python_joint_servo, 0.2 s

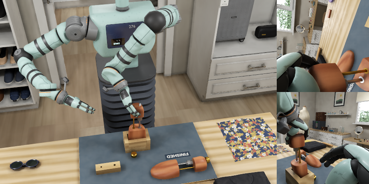R joints -4 68 -15 120 127 -38 -3, 345 -220 220, -10 74 -67, 89 36 26, 58, tips 13 6 104, 19 76 105, 6 76 105. L joints 121 3 -118 93 111 -93 130, 415 -14 231, 4 54 -84, -100 -2 -6, 53, tips 12 -5 105, 17 -70 106, 4 -71 105. Torso joints 437. Base. Camera 1423 -167 1153, -77 13 -62, 17 98 -1
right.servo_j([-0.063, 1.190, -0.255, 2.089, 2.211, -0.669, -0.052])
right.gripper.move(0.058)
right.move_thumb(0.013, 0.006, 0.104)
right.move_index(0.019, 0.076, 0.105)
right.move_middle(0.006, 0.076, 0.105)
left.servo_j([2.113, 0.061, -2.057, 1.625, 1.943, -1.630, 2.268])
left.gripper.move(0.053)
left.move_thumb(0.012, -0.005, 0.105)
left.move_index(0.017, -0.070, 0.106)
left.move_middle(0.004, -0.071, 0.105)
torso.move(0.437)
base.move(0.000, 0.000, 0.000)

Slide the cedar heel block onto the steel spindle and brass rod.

right.servo_j([-0.037, 1.220, -0.334, 2.149, 1.959, -0.473, 0.036])
right.gripper.move(0.048)
right.move_thumb(0.013, 0.010, 0.105)
right.move_index(0.020, 0.071, 0.106)
right.move_middle(0.006, 0.072, 0.105)
left.servo_j([2.121, 0.059, -2.056, 1.630, 1.938, -1.630, 2.273])
left.gripper.move(0.057)
left.move_thumb(0.012, -0.002, 0.105)
left.move_index(0.017, -0.074, 0.106)
left.move_middle(0.004, -0.075, 0.105)
